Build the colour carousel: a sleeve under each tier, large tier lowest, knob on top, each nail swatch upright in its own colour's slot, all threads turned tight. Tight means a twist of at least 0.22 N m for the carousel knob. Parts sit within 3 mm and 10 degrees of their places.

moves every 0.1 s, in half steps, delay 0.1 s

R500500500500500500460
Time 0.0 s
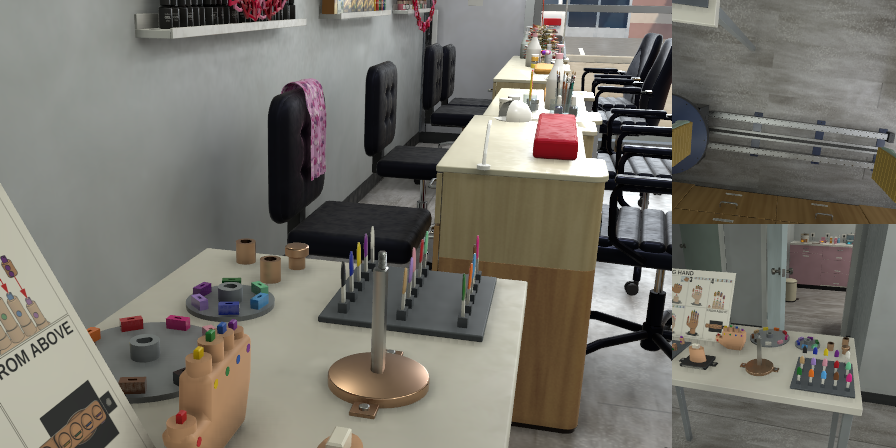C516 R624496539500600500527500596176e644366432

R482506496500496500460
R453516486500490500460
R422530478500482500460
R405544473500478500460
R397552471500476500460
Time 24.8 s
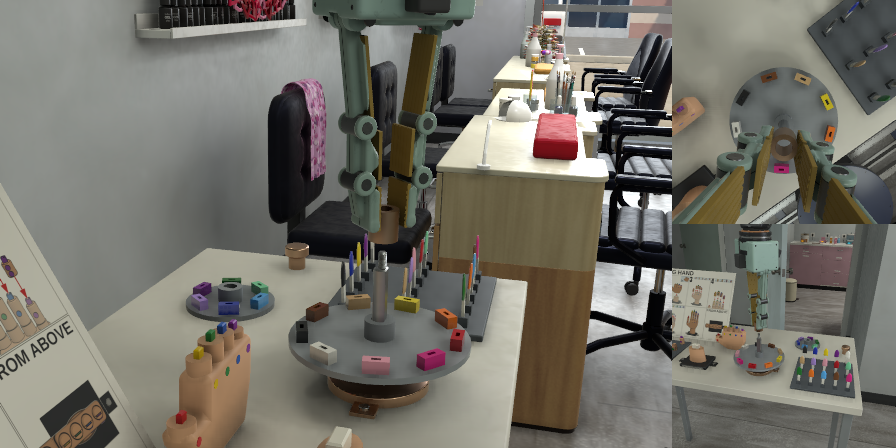C516 R513546426499600501587500549025e582371393

hold
R499500501
hold
hold
R500510500
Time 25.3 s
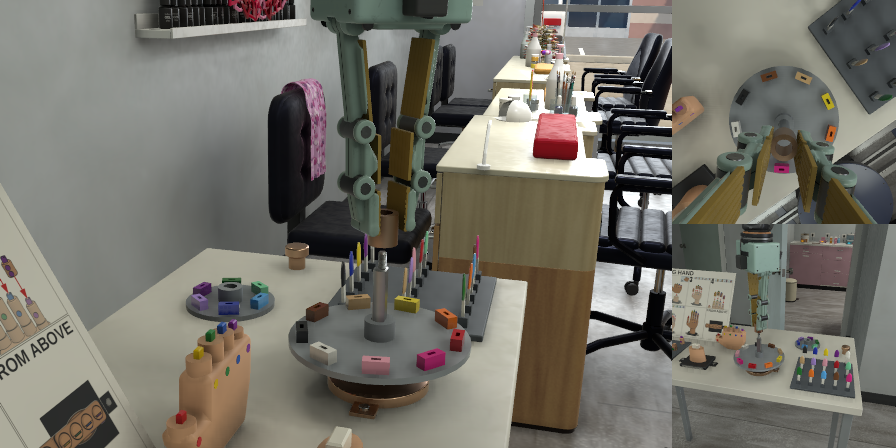C516 R513547426500600500587500549025e582372394

R500522500
R500530500
R500528500
R500528500
R500534500
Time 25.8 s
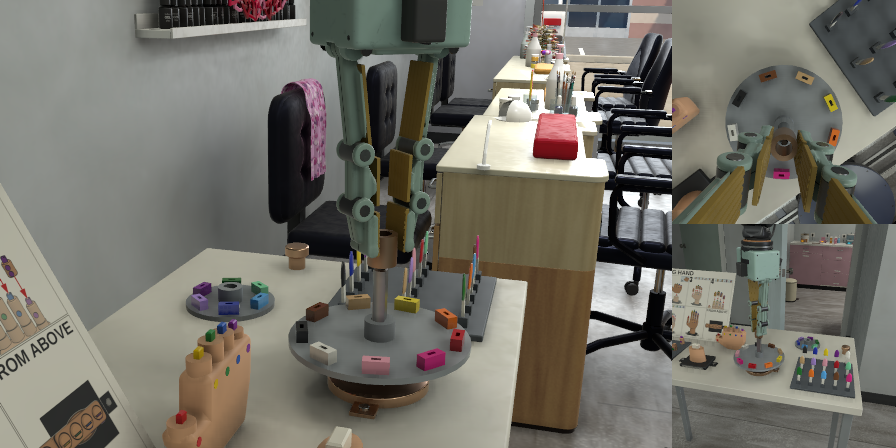C516 R512553426500600500587500549025e578374396

R500554500
R500572500
R500558500
R501528499
R501504499
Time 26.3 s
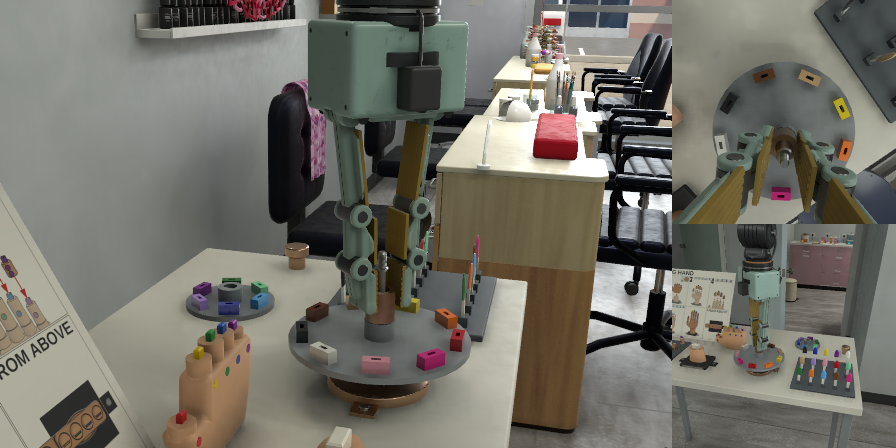C516 R512566426500600500587500549025e569381400

hold
hold
R500504500500500500519
hold
hold
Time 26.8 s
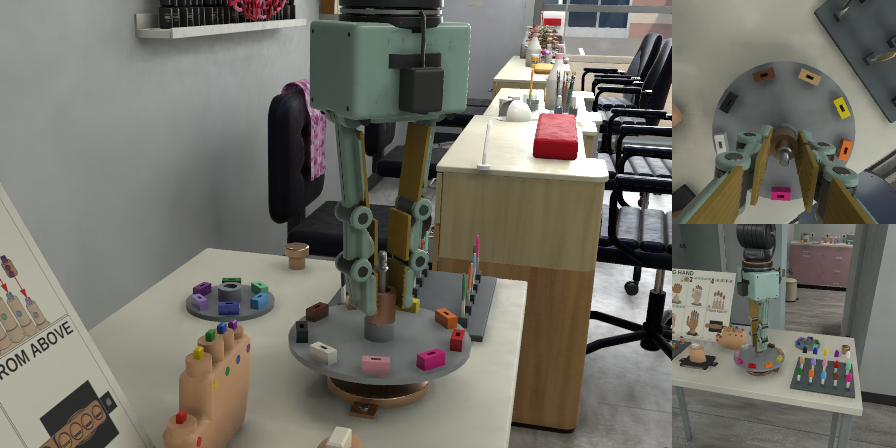C516 R513566426500600500587500549033e569381400

hold
R500480500
R499448501
R496416504500500500495
R489400512500498500500
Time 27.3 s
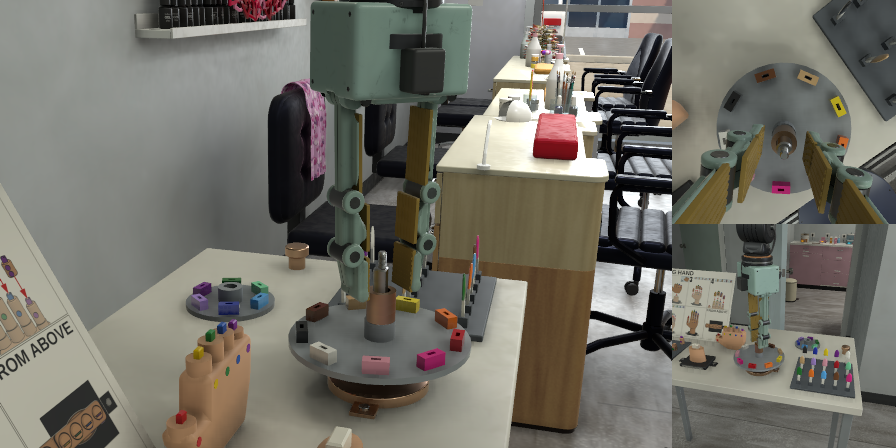C516 R513560426500600500587500549044e572379399

R470422532
R448464561499496499500
R427514582
R424542588499496499500
R427552582500496500500
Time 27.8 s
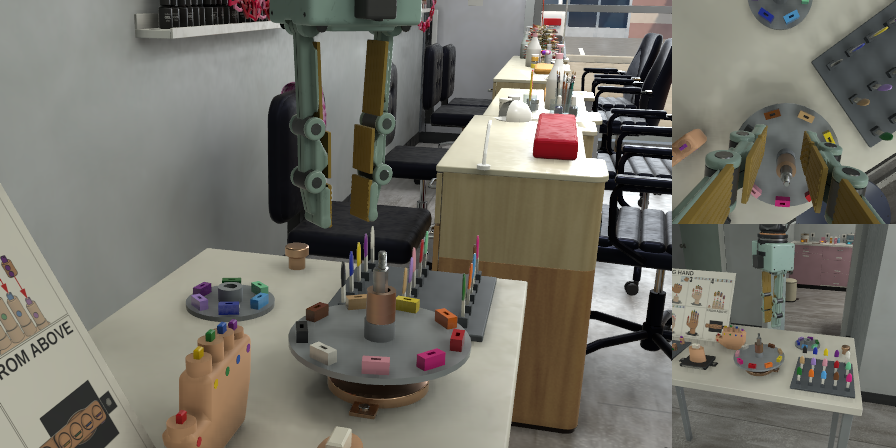C516 R501549439500600499586500552039e575377401

R428560581503496503500
R430564582503496503500
R431562581504494504500
R431562581
R430562579504496504500
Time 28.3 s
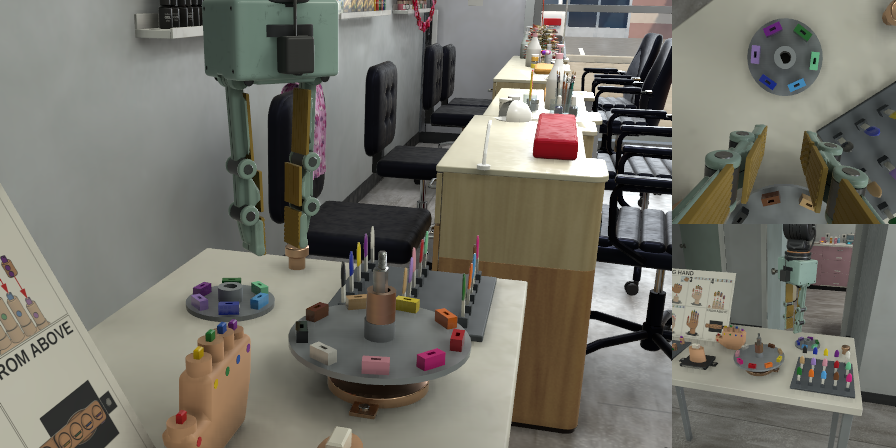C516 R483563459502600498583500555039e558396416

R435560574504496504500
R446554562504496504500
R464540543
R479528525
R492516509
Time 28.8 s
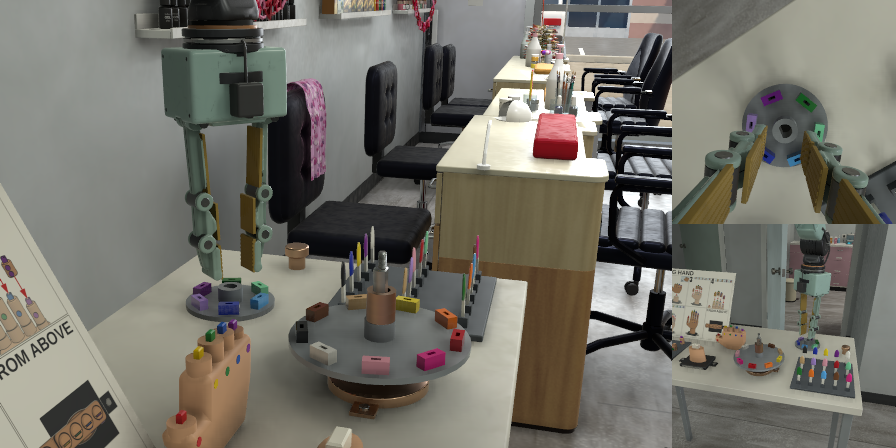C516 R470576474502600499582499557039e546414428

hold
hold
hold
R500522503
R500540503
